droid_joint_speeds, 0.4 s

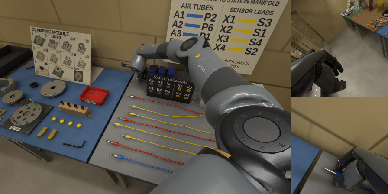R joints 74 52 -104 45 -107 48 -91, 703 -426 16, 8 3 -100, 49 -87 1, 22, tips 17 27 124, 25 66 125, 6 66 124, -13 40 67. L joints 118 147 -67 110 -94 110 -155, 246 525 509, 0 1 -100, -68 -73 -1, 22, tips 16 -28 124, 25 -66 124, 6 -66 124, -13 -40 66. Torso joints 723. Base. Head -35 48. Camera 114 -44 616, 55 -38 -74, -57 -82 0

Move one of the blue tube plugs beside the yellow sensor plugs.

[-0.01, -0.01, 0.00, -0.01, 0.00, -0.01, 0.01, 0.89, 0.000, 0.012, 0.001, -0.002, -0.015, 0.000, 0.000, -0.013, 0.000, 0.000, 0.000, 0.000, 0.00, 0.00, 0.00, 0.00, 0.00, 0.00, 0.00, 0.77, 0.000, 0.000, 0.000, 0.000, 0.000, 0.000, 0.000, 0.000, 0.000, 0.000, 0.000, 0.000, 0.000, 0.000, 0.000, 0.000, 0.00, 0.00]
